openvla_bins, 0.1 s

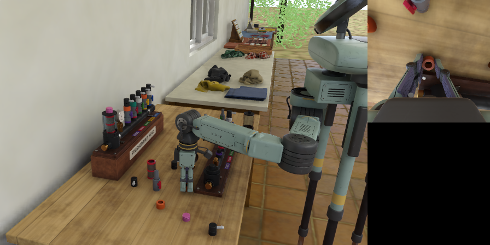R 12 224 1173, -2 93 37, 9 -36 93, 26. Base. Camera 1459, 2 -93 -36

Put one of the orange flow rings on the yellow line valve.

128 124 127 128 127 127 39 128 128 128
